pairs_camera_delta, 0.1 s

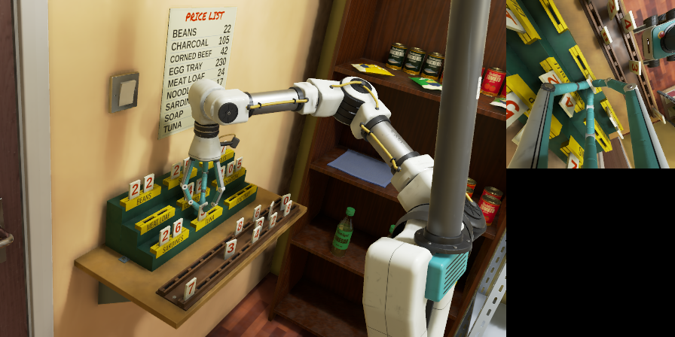R -132 98 1196, -10 89 44, 1 44 -90, 2, tips 0 -7 198, 9 4 199, -5 2 198. Base. Camera 711, 17 -89 -43

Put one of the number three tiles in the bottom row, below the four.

position x=+0 y=+0 z=+0 grip=-2 thumb thumb_x=+0 thumb_y=+5 thumb_z=-2 index index_x=-9 index_y=-5 index_z=-3 middle middle_x=+8 middle_y=-3 middle_z=-3
